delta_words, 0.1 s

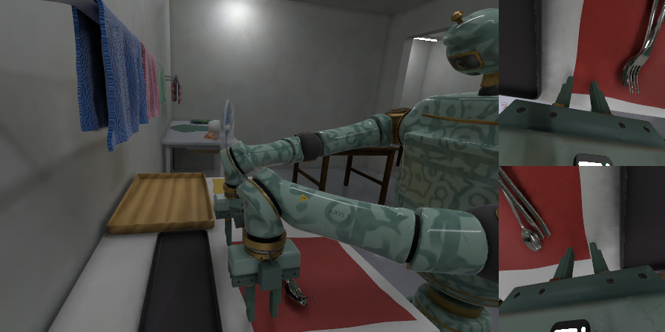R -11 357 599, 3 100 2, -97 4 -23, 30. L 42 359 376, 4 100 0, 97 -4 23, 31. Base. Camera 386, 1 26 97, 100 -6 0

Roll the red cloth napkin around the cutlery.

R left 1 down 1 L left 1 down 1 tipaway 0 B500500500
